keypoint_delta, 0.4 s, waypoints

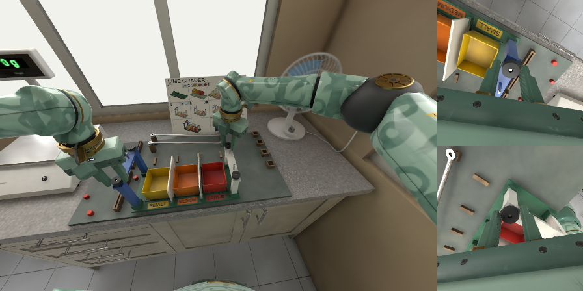R 37 376 395, 0 100 0, 81 0 -59, 31. L -278 340 221, 0 100 0, -94 0 -35, 31. Base. Camera 532, 0 70 72, 100 0 0

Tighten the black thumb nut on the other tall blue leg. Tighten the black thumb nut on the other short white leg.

R500500500522500476478500523 L500500499532499506468499494 B500500500
